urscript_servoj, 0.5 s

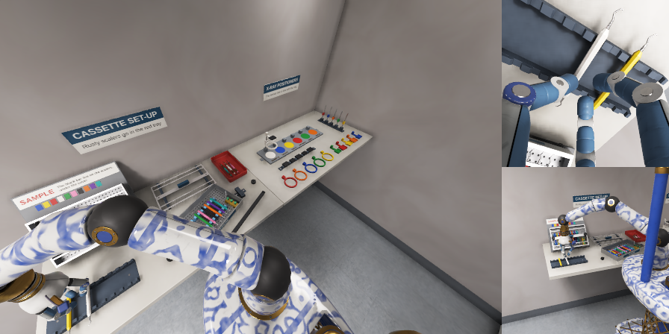R joints -37 56 31 65 -28 65 -21, 417 473 73, 0 0 -100, 2 100 0, 18, tips 0 -17 146, 15 9 147, -15 8 146. Torso joints 556. Base. Camera 3 100 733, 55 -45 -71, -64 -77 0
servoj([-0.6485, 0.9744, 0.5368, 1.1428, -0.4828, 1.1415, -0.3613])
rq_move(222)
set_thumb([0.000, -0.017, 0.146])
set_index([0.015, 0.009, 0.147])
set_middle([-0.015, 0.008, 0.146])
set_torso([0.556])
set_base([0.000, 0.000, 0.0000])

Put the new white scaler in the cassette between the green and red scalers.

servoj([-0.6496, 1.0018, 0.5260, 1.1534, -0.4926, 1.1001, -0.3580])
set_index([0.015, 0.008, 0.146])
set_middle([-0.014, 0.009, 0.147])
set_base([0.000, 0.000, 0.0002])
